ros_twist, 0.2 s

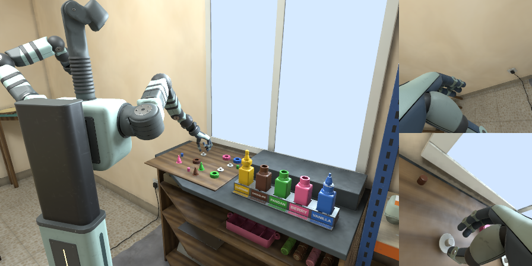R 599 -267 48, -1 0 -100, 52 -85 0, 27, tips 12 20 105, 20 59 105, 5 59 106, -9 34 56. L 441 332 394, 0 0 -100, -99 -17 0, 81, tips 13 10 103, 18 -89 104, 3 -89 105, -11 -90 102. Base. Camera -691 -614 593, 91 26 -32, 27 -96 -2

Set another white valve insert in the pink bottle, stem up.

right_twist: {linear: {x: -0.001, y: 0.002, z: -0.052}, angular: {x: 0.03, y: -0.02, z: 0.00}}
right_gripper: {position: 0.017}
right_thumb: {thumb_x: -0.001, thumb_y: 0.033, thumb_z: 0.000}
right_index: {index_x: 0.000, index_y: -0.025, index_z: 0.000}
right_middle: {middle_x: 0.005, middle_y: -0.030, middle_z: 0.000}
right_ring: {ring_x: 0.000, ring_y: 0.000, ring_z: 0.000}
left_twist: {linear: {x: 0.000, y: 0.000, z: 0.000}, angular: {x: 0.00, y: 0.00, z: 0.00}}
left_gripper: {position: 0.081}
left_thumb: {thumb_x: 0.000, thumb_y: 0.000, thumb_z: 0.000}
left_index: {index_x: 0.000, index_y: 0.000, index_z: 0.000}
left_middle: {middle_x: 0.000, middle_y: 0.000, middle_z: 0.000}
left_ring: {ring_x: 0.000, ring_y: 0.000, ring_z: 0.000}
cmd_vel: {linear: {x: 0.000, y: 0.000}, angular: {z: 0.00}}
